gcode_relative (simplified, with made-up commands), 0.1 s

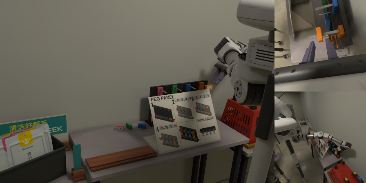R 655 -450 235, 18 61 -77, 96 -28 -1, 29. Base. Camera -145 892 702, 68 -65 -34, -68 -73 4

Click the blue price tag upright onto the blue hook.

G91 G1 X11.6 Y19.6 Z9.2 A-2.0 B0.3 C1.9 S65.5
